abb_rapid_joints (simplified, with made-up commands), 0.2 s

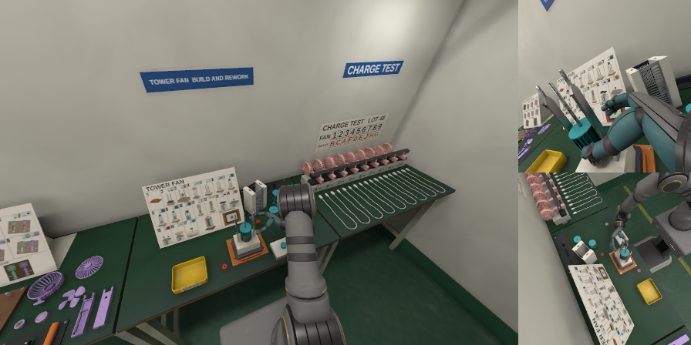R joints 15 49 -22 113 99 90 -77, 455 -21 148, 0 96 -28, 100 0 0, 64, tips 13 1 105, 20 77 105, 6 77 105. Torso joints 569. Base. Camera 21 127 776, 75 -29 -60, -36 -93 0
MoveAbsJ [14.8,49.4,-21.8,112.7,99.0,90.3,-77.5], v10, fine, tool0;
g_MoveTo 64.1;
Set_thumb [12.6,0.6,104.5];
Set_index [20.3,77.2,105.3];
Set_middle [5.7,77.5,105.4];
Set_torso [569.3];
Set_base [0.0,0.0,0.0];

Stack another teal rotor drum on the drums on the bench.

MoveAbsJ [13.0,49.1,-20.0,115.1,101.3,88.4,-79.5], v100, fine, tool0;
g_MoveTo 64.2;
Set_thumb [12.6,0.3,104.5];
Set_index [20.3,77.1,105.3];
Set_middle [5.7,77.3,105.4];
Set_base [0.1,0.1,0.0];
